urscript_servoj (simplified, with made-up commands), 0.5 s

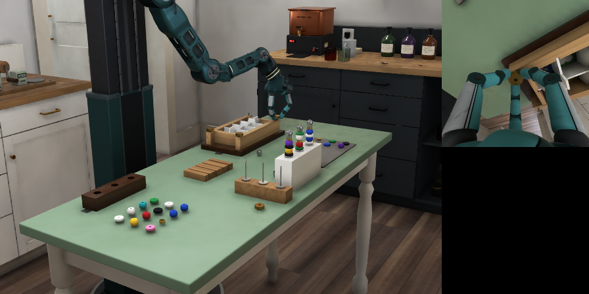R joints -76 29 73 -28 -73 -135, 254 479 83, 0 -1 -100, -85 -53 1, 20, tips 0 -18 151, 16 9 152, -16 10 152. Torso joints 762. Base. Camera 1353 -1413 644, -56 77 -30, 81 58 -2
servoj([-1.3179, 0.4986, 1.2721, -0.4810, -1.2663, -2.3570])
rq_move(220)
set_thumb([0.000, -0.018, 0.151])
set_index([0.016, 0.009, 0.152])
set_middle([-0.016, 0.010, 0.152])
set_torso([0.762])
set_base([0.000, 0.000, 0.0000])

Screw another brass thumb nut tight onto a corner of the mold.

servoj([-1.3559, 0.7853, 0.7318, -0.6709, -1.7062, -1.3269])
rq_move(243)
set_middle([-0.016, 0.009, 0.152])
set_base([0.000, 0.000, 0.0002])
